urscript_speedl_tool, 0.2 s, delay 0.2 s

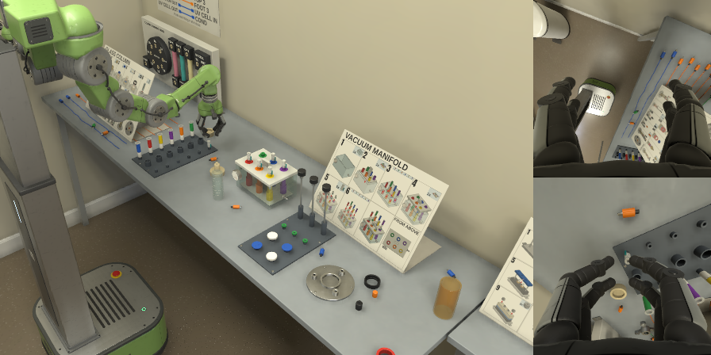R -220 1113 1900, -3 100 9, -95 0 -31, 20, tips 18 -18 147, 18 18 146, -18 18 146, -18 -18 146. L -1028 919 2169, 0 100 -1, 54 0 84, 126, tips 18 74 147, 18 -74 147, -18 -74 147, -18 74 147. Base. Camera 1204, 0 58 82, 100 0 0

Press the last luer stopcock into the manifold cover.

speedl(in_tool([0.001, 0.002, 0.070, 0.00, 0.00, 0.00]), a=5) # right
rq_move(215) # right
set_thumb([0.000, 0.000, 0.000]) # right
set_index([0.000, 0.000, 0.000]) # right
set_middle([0.000, 0.000, 0.000]) # right
set_ring([0.000, 0.000, 0.000]) # right
speedl(in_tool([0.000, 0.000, 0.000, 0.00, 0.00, 0.00]), a=5) # left
rq_move(0) # left
set_thumb([0.000, 0.000, 0.000]) # left
set_index([0.000, 0.000, 0.000]) # left
set_middle([0.000, 0.000, 0.000]) # left
set_ring([0.000, 0.000, 0.000]) # left
set_base([0.000, 0.000, 0.00])
